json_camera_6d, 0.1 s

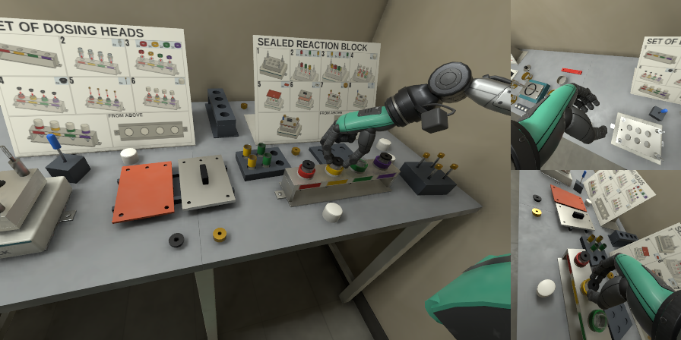R 188 -23 492, -11 74 67, -89 -37 27, 19, tips 15 30 124, 24 64 125, 6 65 124, -10 43 56, -22 42 51. L -568 -144 156, 25 64 72, 82 26 -51, 44, tips 15 -17 124, 21 -76 125, 4 -76 125, -12 -76 122, -28 -78 110. Base. Head -26 30. Camera 391, 10 -74 -67
{"right": {"position": [0.188, -0.023, 0.492], "rotation": [-0.448, 0.564, -0.694, -0.887, -0.374, 0.270], "gripper": 0.019, "thumb": [0.015, 0.030, 0.124], "index": [0.024, 0.064, 0.125], "middle": [0.006, 0.065, 0.124], "ring": [-0.010, 0.043, 0.056], "little": [-0.022, 0.042, 0.051]}, "left": {"position": [-0.568, -0.144, 0.156], "rotation": [0.517, -0.722, 0.460, 0.818, 0.258, -0.514], "gripper": 0.044, "thumb": [0.015, -0.017, 0.124], "index": [0.021, -0.076, 0.125], "middle": [0.004, -0.076, 0.125], "ring": [-0.012, -0.076, 0.122], "little": [-0.028, -0.078, 0.110]}, "base": [0.000, 0.000, 0.000], "head": [-0.452, 0.525]}

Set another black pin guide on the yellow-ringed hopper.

{"right": {"position": [0.188, -0.022, 0.492], "rotation": [-0.448, 0.564, -0.694, -0.887, -0.374, 0.270], "gripper": 0.005, "thumb": [0.016, 0.038, 0.122], "index": [0.023, 0.060, 0.124], "middle": [0.006, 0.061, 0.124], "ring": [-0.010, 0.043, 0.056], "little": [-0.022, 0.042, 0.051]}, "left": {"position": [-0.568, -0.144, 0.156], "rotation": [0.517, -0.722, 0.460, 0.818, 0.259, -0.514], "gripper": 0.044, "thumb": [0.015, -0.017, 0.125], "index": [0.021, -0.076, 0.125], "middle": [0.004, -0.076, 0.125], "ring": [-0.012, -0.076, 0.122], "little": [-0.028, -0.079, 0.110]}, "base": [0.000, 0.000, 0.000], "head": [-0.452, 0.525]}
